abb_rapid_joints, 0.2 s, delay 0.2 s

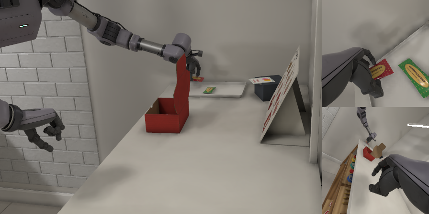R joints 17 24 107 84 -95 -64, 477 -199 161, 13 37 -92, -2 93 37, 13, tips 15 27 124, 22 66 125, 5 44 74, -11 40 66, -27 38 59. L joints -5 55 71 20 -77 99, 308 768 44, 0 0 -100, 26 -97 0, 28, tips 15 -17 109, 24 -76 110, 5 -44 66, -12 -41 60, -27 -39 54. Torso joints 477. Base. Camera 1304 -819 588, -57 75 -34, 81 58 -8
T_ROB_R: MoveAbsJ [16.8,24.0,106.7,84.2,-95.2,-64.4], vmax, fine, tool0;
T_ROB_R: g_MoveTo 13.0;
T_ROB_R: Set_thumb [14.9,26.9,124.1];
T_ROB_R: Set_index [22.2,66.4,125.2];
T_ROB_R: Set_middle [5.0,43.5,73.9];
T_ROB_R: Set_ring [-11.3,40.0,65.8];
T_ROB_R: Set_little [-27.1,38.0,59.2];
T_ROB_L: MoveAbsJ [-5.5,55.3,70.9,19.8,-76.8,99.0], vmax, fine, tool0;
T_ROB_L: g_MoveTo 27.9;
T_ROB_L: Set_thumb [15.4,-16.7,109.0];
T_ROB_L: Set_index [23.5,-75.7,109.7];
T_ROB_L: Set_middle [5.0,-43.6,66.2];
T_ROB_L: Set_ring [-11.5,-41.2,59.7];
T_ROB_L: Set_little [-27.4,-38.6,54.2];
Set_torso [477.0];
Set_base [0.0,0.0,0.0];

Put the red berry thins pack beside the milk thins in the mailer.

T_ROB_R: g_MoveTo 13.1;
T_ROB_R: Set_thumb [14.9,27.0,124.1];
T_ROB_R: Set_index [22.4,66.3,125.2];
T_ROB_R: Set_middle [5.0,43.5,74.0];
T_ROB_R: Set_ring [-11.5,40.4,66.0];
T_ROB_R: Set_little [-27.2,38.0,59.3];
T_ROB_L: MoveAbsJ [-6.6,56.8,72.7,21.6,-77.7,99.7], vmax, fine, tool0;
T_ROB_L: g_MoveTo 12.9;
T_ROB_L: Set_thumb [16.4,-21.8,108.1];
T_ROB_L: Set_index [23.5,-70.9,108.9];
T_ROB_L: Set_middle [5.0,-43.5,66.6];
T_ROB_L: Set_ring [-11.5,-41.6,59.2];
T_ROB_L: Set_little [-27.3,-39.5,53.4];
Set_base [-0.1,0.2,0.0];
